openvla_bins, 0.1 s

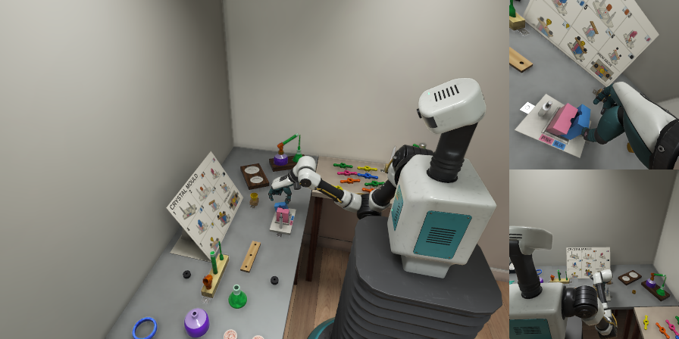R 113 139 1338, 3 80 60, -96 -15 24, 36, tips 15 11 124, 15 82 125, 6 43 71, -10 41 60, -21 40 55. Base. Camera 974, -3 -83 -56

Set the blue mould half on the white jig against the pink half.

116 124 135 137 131 127 93 128 128 128 128 128 128 128 128 128 128 128 129 128 128 129 128 128 128
